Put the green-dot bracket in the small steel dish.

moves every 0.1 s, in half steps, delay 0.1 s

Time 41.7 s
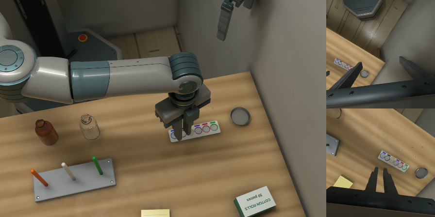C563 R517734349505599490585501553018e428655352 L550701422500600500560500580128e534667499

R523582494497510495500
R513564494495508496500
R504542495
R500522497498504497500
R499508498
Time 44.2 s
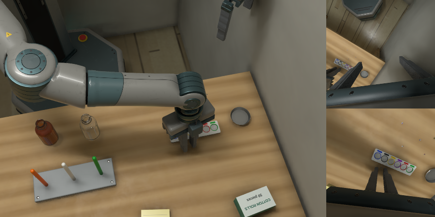C563 R519749347506599488588500547018e431663356 L550701422500600500560500580128e534667499

R497506502
R497506500
R497504500
R498504501
R498504501
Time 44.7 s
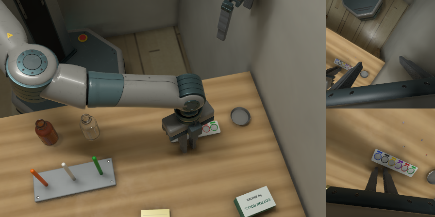C563 R519750347506599488588500547017e432664357 L550701422500600500560500580128e534667499

hold
R498498501
hold
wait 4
R498498501500500500496
hold
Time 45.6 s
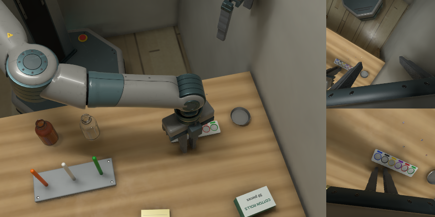C563 R519750347506599488588500547017e432664357 L550701422500600500560500580128e534667499

R498498501500500500496
hold
R497498502499500498497
hold
R497498502500500500497
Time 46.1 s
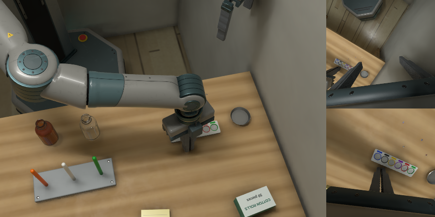C563 R519750347506599488588500547005e431664356 L550701422500600500560500580128e534667499

hold
R498498501
hold
hold
R498480501500500500505
